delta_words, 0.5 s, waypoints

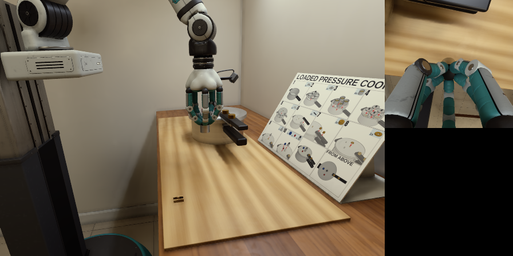R 30 172 639, 0 100 -1, -58 -1 -82, 16, tips 0 -15 147, 14 -4 147, 9 13 146, -10 14 147, -15 -5 147. Base. Camera 328, -1 30 96, 100 4 0

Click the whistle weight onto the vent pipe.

R right 44 up 47 away 181 tipaway 0 close 15t500513493i481506489m490486490r512484488l519505489
